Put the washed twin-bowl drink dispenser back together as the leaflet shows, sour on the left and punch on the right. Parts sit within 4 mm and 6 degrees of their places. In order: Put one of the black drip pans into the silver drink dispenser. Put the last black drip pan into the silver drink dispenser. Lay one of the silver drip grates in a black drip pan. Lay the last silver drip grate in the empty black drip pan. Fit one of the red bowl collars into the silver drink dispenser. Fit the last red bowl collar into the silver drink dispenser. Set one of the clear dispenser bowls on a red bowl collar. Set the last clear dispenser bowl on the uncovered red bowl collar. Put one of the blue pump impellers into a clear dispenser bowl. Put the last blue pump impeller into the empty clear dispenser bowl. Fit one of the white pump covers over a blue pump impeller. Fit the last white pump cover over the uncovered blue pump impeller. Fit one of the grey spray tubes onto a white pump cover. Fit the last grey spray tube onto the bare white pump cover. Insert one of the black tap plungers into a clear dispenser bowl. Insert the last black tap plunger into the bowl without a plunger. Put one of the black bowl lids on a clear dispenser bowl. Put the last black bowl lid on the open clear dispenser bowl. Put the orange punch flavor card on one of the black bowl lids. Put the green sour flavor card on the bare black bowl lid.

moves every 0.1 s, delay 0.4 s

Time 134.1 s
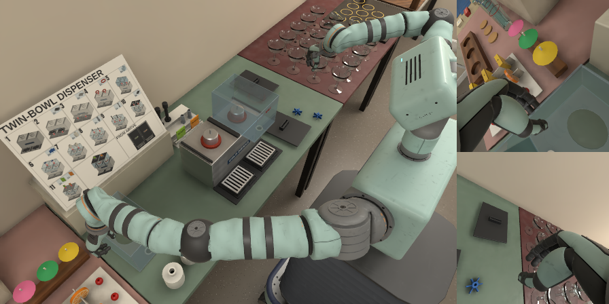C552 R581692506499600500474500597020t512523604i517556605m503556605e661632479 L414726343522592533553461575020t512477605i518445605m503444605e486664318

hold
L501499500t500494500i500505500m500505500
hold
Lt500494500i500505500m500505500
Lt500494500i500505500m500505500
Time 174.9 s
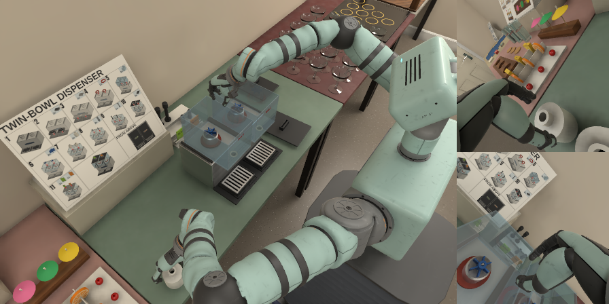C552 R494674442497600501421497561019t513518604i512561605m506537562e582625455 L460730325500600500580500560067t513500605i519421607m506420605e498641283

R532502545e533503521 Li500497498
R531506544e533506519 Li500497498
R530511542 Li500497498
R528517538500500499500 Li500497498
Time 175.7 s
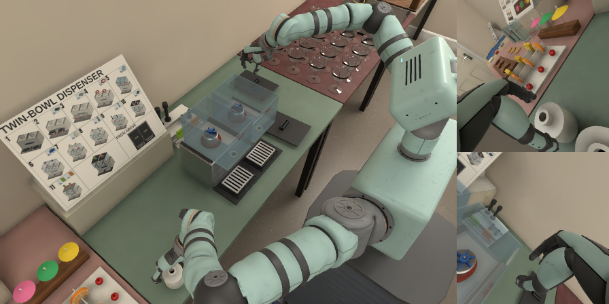C552 R521675480499600500421499561019t513518604i512561605m506537562e613627477 L460730325500600500580500560070t513503605i519422607m506419605e498641282

R504520504 Li500496498
R503510501 Li500496498
Li500496498
Li500496498
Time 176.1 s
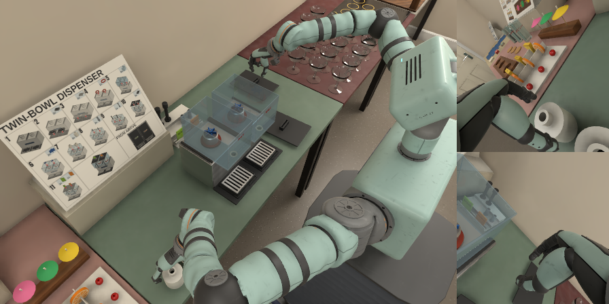C552 R528688490499600500421499561019t513518604i512561605m506537562e621634482 L460730325500600500580500560070t513503605i520422607m506419605e498641282

R501498499 Li500497498
Li500497498
Li501497498
Li501496498
R501499499 L502499501i501496498
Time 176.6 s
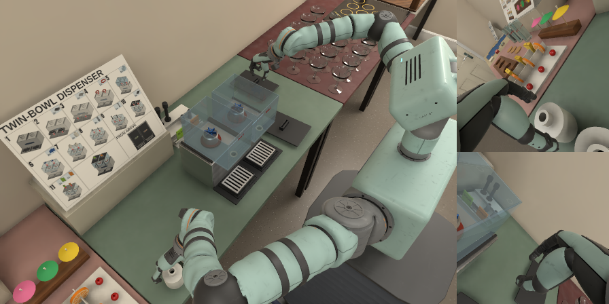C552 R528692491499600500421499561019t513518604i512561605m506537562e622637483 L460730325500600500580500561070t513503605i520422607m506419605e498641283

Li500496498
L501498500i500496498
R501498500 Li500496498
Li500497498
L501501499i500497498
L500506498499500501500i500497498
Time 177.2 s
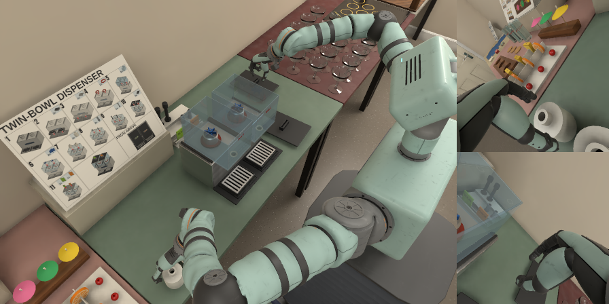C552 R528692491499600500421499561019t513518604i512561605m506537562e621637483 L460730326500600500580500561070t513503605i520422607m506419605e497641283

L500511498i501496498
L501516499i501496498e493505510
L501517500i500496498
L501513500i500496498
L502508500i500496498
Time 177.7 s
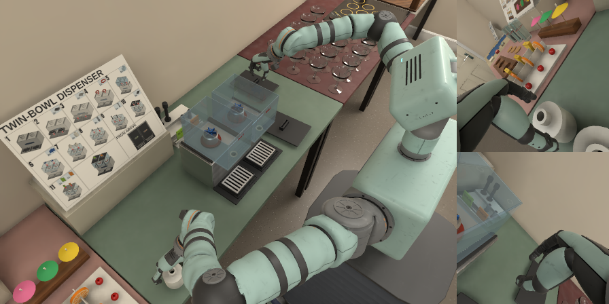C552 R528692491499600500421499561019t513518604i512561605m506537562e621637483 L460733325499600499580501560070t513503605i519422607m506419605e497642283

Li500497498
Li500497498
Li501497498
Li501496498
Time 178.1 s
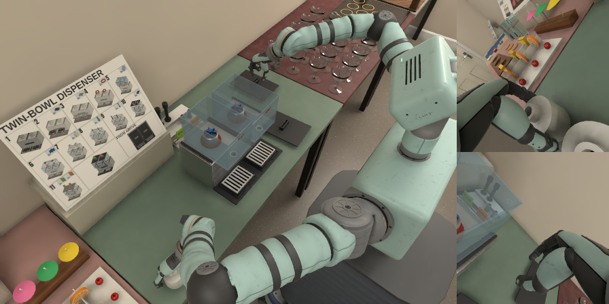C552 R528692491499600500421499561019t513518604i512561605m506537562e621636483 L460740325499600499580501561070t513503605i519422607m506419605e494645287

Lt500498500i501493498m500502500
Lt500492500i500498498m500508500
Lt500488500i500503498m500512500
Lt500490500m500510500
Lt500496500i500508499m500505500
Lt500499500i500498500m500501500
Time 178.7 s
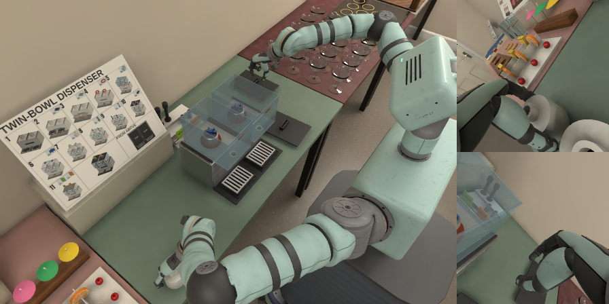C552 R528692491499600500421499561019t513518604i512561605m506537562e621636483 L460740325499600499580501561070t513503605i520421607m506419605e494645287

Lt500494500i500499500m500504499
Lt500488500i500501501m500506499
Lt500487499m500507499
Lt500487499i500504500m500508499
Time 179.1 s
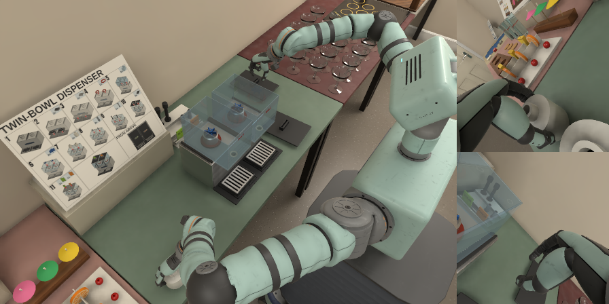C552 R528692491499600500421499561019t513518604i512561605m506537562e621636483 L460740325499600499580501561056t513495605i520427605m505427606e494645287

Lm500509499
hold
hold
hold
hold
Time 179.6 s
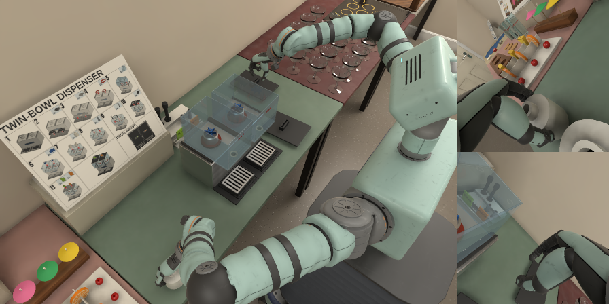C552 R528692491499600500421499561019t513518604i512561605m506537562e621636483 L460740325499600499580501561054t513493605i520426606m506426605e494645287

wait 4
L501491500
L500481501500501500500
L497470503500502500500
L495462506500503500500
L496456512500504500500
L498454518500505500500
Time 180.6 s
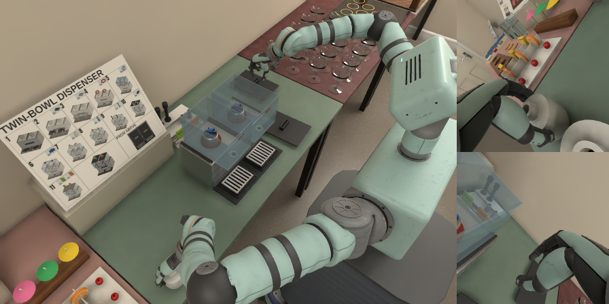C552 R528692491499600500421499561019t513518604i512561605m506537562e621636483 L460739325499600499580501560054t513493605i520426606m506426605e495645287

L502455524500506500500
L506457528500507500500t499489499
L509459532500507500500
L512461535500507500500
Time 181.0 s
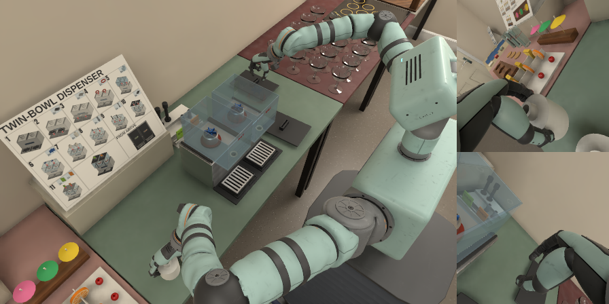C552 R528692491499600500421499561019t513518604i512561605m506537562e621636483 L458724328500600500582500557054t513493605i520426606m506426605e498639282

L513464536500507500500e493487521
L515466537500507500500e493484524
L516468538500507500500
L517469539500508500500
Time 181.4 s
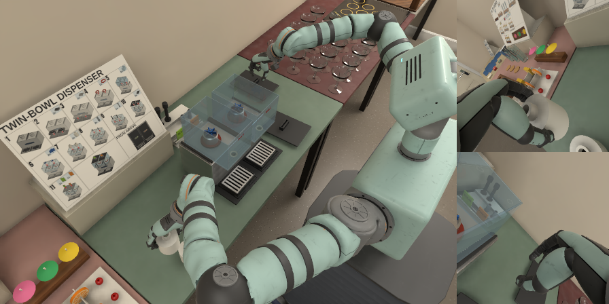C552 R528692491499600500421499561019t513518604i512561605m506537562e621636483 L460705340500600500588500548054t513493604i520426606m506426605e499635284

L518470540500508500500
L519472540500507500500
L519473540501507499500
L518473540501507499500
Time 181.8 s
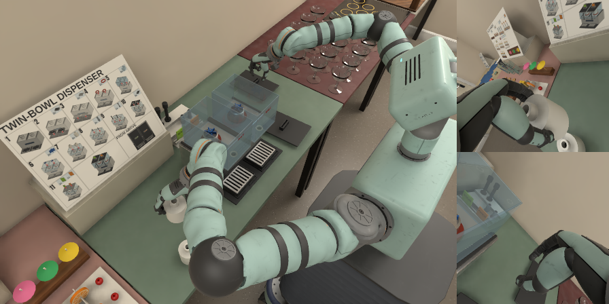C552 R528692491499600500421499561019t513518604i512561605m506537562e621636483 L466690357500600500592500538054t513493604i520426606m506426605e496628293

L518473541500507500500
L518474542500507500500
L517477543501506500500
L516479544501505500500
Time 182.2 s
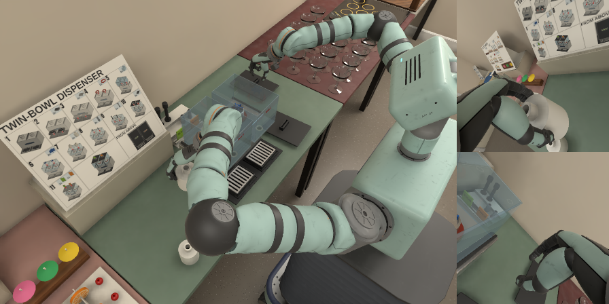C552 R528692491499600500421499561019t513518604i512561605m506537562e621637483 L474678375500600500596500527054t513493604i520426606m506427605e494621307

L515484545500505500500
L514489545501504501500
L512496542501502501500
L509503536
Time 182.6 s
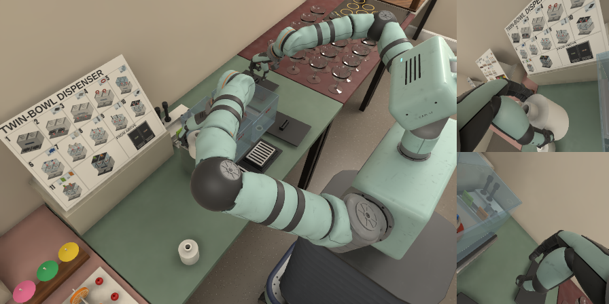C552 R528692491499600500421499561019t513518604i512561605m506537562e621636483 L481667394500600500598500518054t513493604i520426606m506427605e496615324

L505512530e503516532
L502520525
L497529520
L495536515
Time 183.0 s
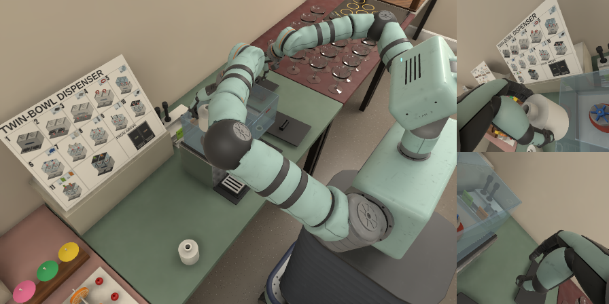C552 R528692491499600500421499561019t513518604i512561605m506537562e621636483 L487663415500600499599500512054t513493604i520426606m506427605e501613343

L494537509
L494535504
L496528501
L499520499
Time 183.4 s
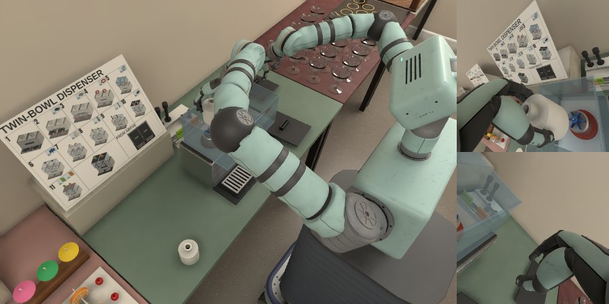C552 R528692491499600500421499561019t513518604i512561605m506537562e621636483 L488672427500600499599500512054t513493604i520426606m506427605e503620356

L500511498
hold
hold
hold
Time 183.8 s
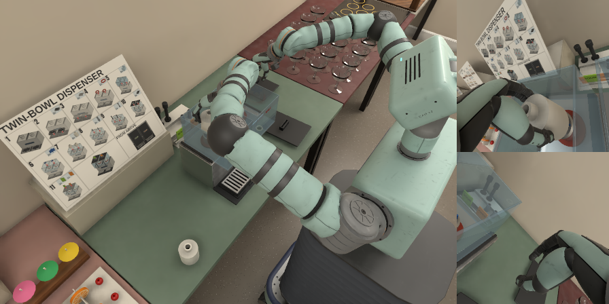C552 R528692491499600500421499561019t513518604i512561605m506537562e621636483 L486687431500600500599500512054t513493604i520426606m506427605e501629360

hold
hold
L500498497
hold
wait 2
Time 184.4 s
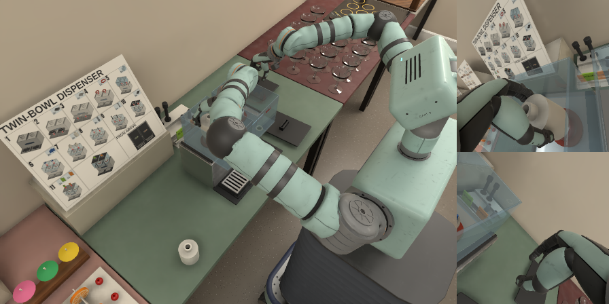C552 R528692491499600500421499561019t513518604i512561605m506537562e621636483 L485690431500600500599500512054t513493604i520426606m506427605e500630360

L501499499
L502499500499500500500
L502500500498500500500
L501502499
L500503499
L500503499
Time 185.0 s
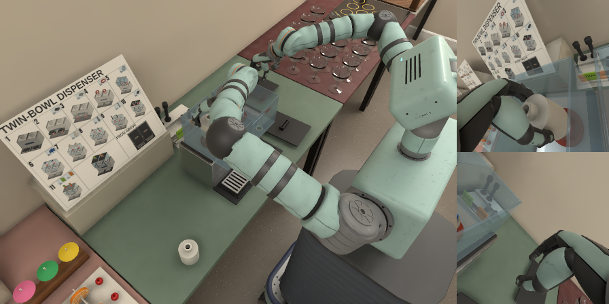C552 R528692491499600500421499561019t513518604i512561605m506537562e621636483 L485690430500600500599500512054t513493604i520426606m506427605e500630360

L501503498
L501504498
L501504499
L500503499
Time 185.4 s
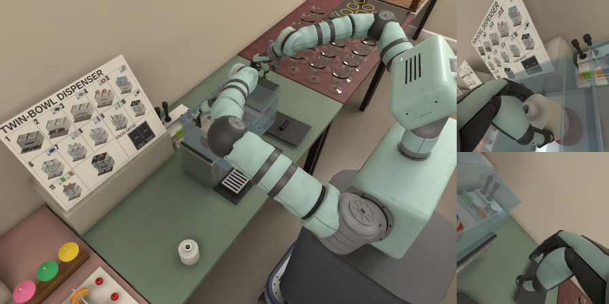C552 R528692491499600500421499561019t513518604i512561605m506537562e621636483 L486692431500600498599500512054t513493604i520426606m506427605e501631361

L500503499
L501503498
L501504498
L500504498
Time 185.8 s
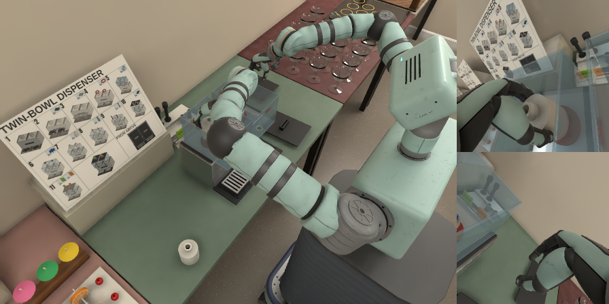C552 R528692491499600500421499561019t513518604i512561605m506537562e621636483 L486694431500600498599500512054t513493604i520426606m506427605e500632361

L500503499
L500503499
L501503498
L501503498
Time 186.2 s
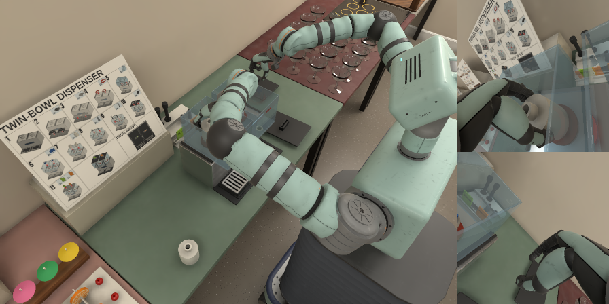C552 R528692491499600500421499561019t513518604i512561605m506537562e621636483 L486696431500600498599500512054t513493604i520426606m506427605e500633362

L500503499
L500503499t501488499i499503500
L501503498
hold
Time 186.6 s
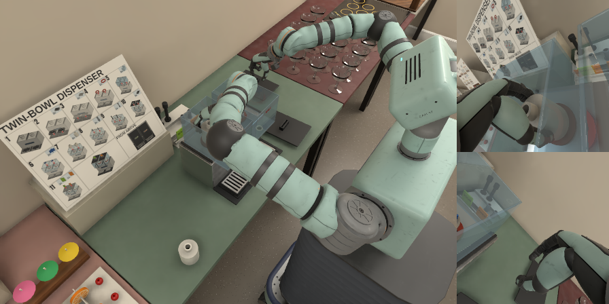C552 R528692491499600500421499561019t513518604i512561605m506537562e621636483 L486699431500600498599500512054t513493604i520426606m506427605e500635362

hold
hold
R505502504 L500499499t500494500i500502500m500505499
R511506511 Lt500499500i500501500m500501500
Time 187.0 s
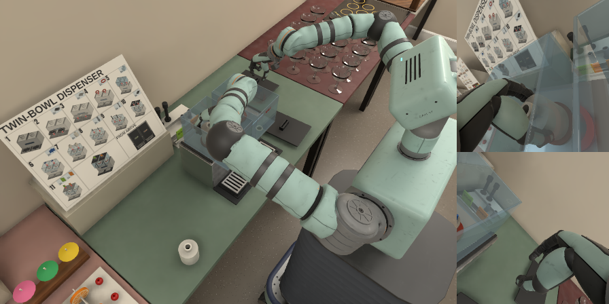C552 R528692491499600500421499561019t513518604i512561605m506537562e621636483 L486701431500600498599500512054t513493604i520426606m506427605e500636362

R517510518 Lt500501500i500499500m500499500
R521514523 Lt500501500i500498500m500498500
R524516527500501499500 Lt500502500i500497500m500498500
R526517528 Lt500502500i500497500m500497500
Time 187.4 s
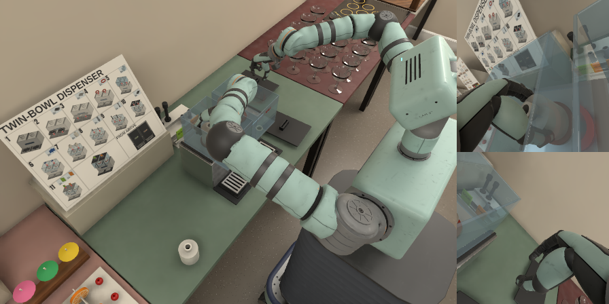C552 R530693493499600500421499561019t513518604i512561605m506537562e622637483 L486701430500600498599500512055t513493604i520426606m505426605e500636362

R524516526e517506502 Lt500505500i500496500m500496500
R521513523 L500497498i500499500m500498500
R516509516 L500490498t499503500m500499500
R510506510 L500483498
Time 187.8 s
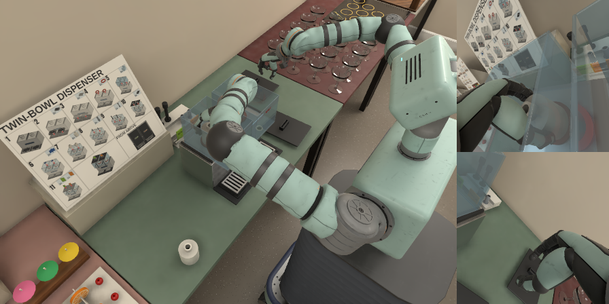C552 R539700504500600500421500562019t513518604i512561605m506537562e630640485 L486701431500600498599500512059t513495604i520424606m506424605e500636362

R505502505 L500479498
R502499500 L501475498i500499500
L502467497
L503459496
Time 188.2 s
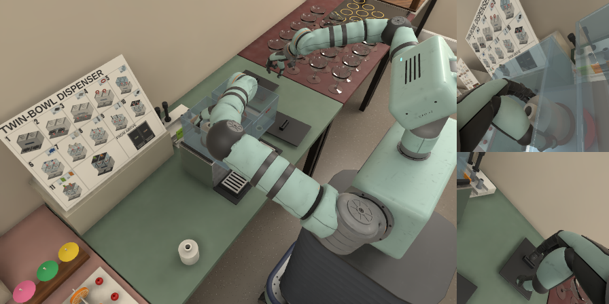C552 R547706513500600500421500562019t513518604i512561605m506537562e637643486 L486698431500600498599500512065t513500604i520422606m506421605e500635362

L503460491
L502466486
L499474481
L497482476
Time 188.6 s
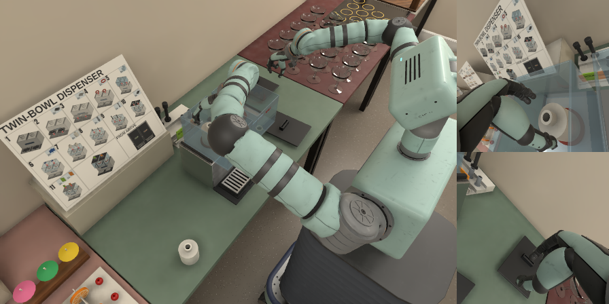C552 R548707515500600500421500562019t513518604i512561605m506537562e638643486 L486686430500600498599500512066t513500604i520421606m506421605e501629360

L493491467500500500500e489496471
L490498460e485501464
L488505454
L486510451
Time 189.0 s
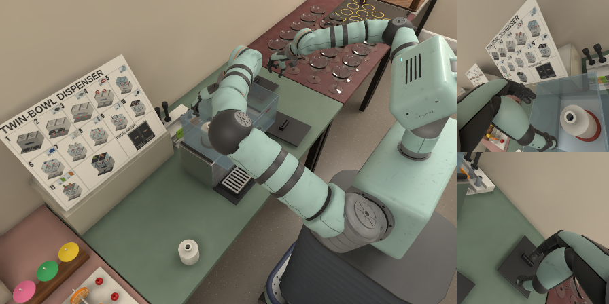C552 R548707515500600500421500562019t513518604i512561605m506537562e637643486 L486673424500600498599501512066t513500604i520421606m506421605e502620354

L486516451
L486519453
L487523455
L488525457
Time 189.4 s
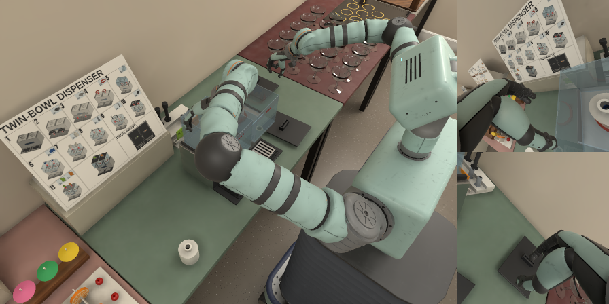C552 R548707514500600500421500562019t513518604i512561605m506537562e637643486 L482673406499600499599501512066t513500604i520421606m506421605e496618338

L490528458500500500500
L492531459
L494533461
L496535464501499500500
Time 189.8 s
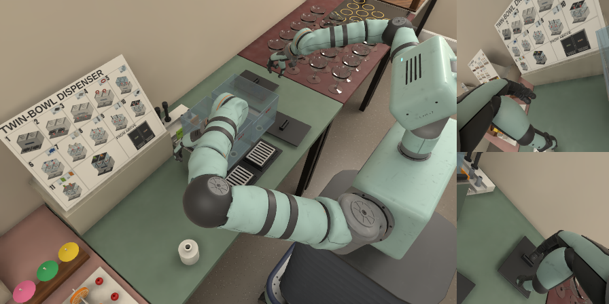C552 R548707514500600500421500562019t513518604i512561605m506537562e637643486 L476683386499600499599501512066t513500604i520421606m506421605e492623318

L498537466
L499538467
L498539467
L498538467
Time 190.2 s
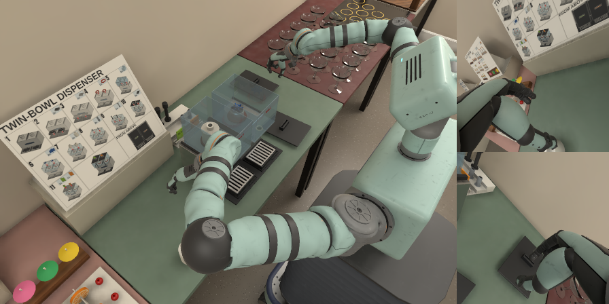C552 R548707514500600500421500562019t513518604i512561605m506537562e637643486 L472698369499600499599501512066t513500604i520421606m506421605e492631301

L498536469
L498532472
L499525480
L500517489
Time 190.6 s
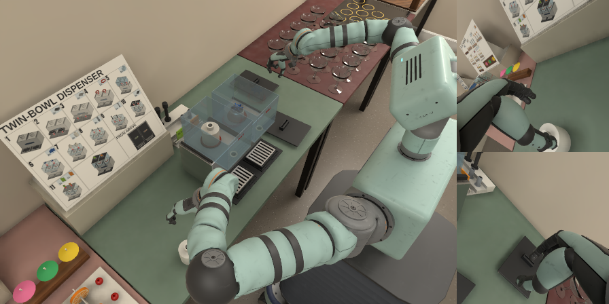C552 R548707514500600500421500562019t513518604i512561605m506537562e637643486 L471716354499600500599501512066t513500604i520421606m506421605e494638290

L501509495
hold
hold
hold
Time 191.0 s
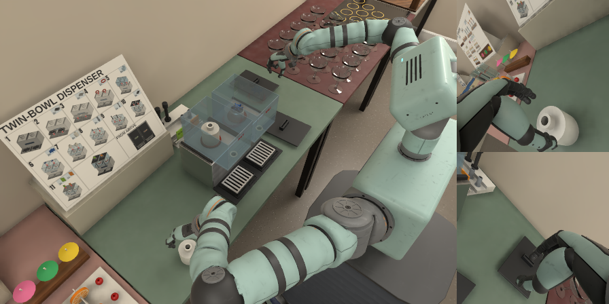C552 R548707514500600500421500562019t513518604i512561605m506537562e637643486 L470729343500600500599500512066t513500604i520421606m506421605e496643284

hold
hold
L501498500
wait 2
L502504500500500499500t500503500i500497500m500497500
L502510500
L501515500
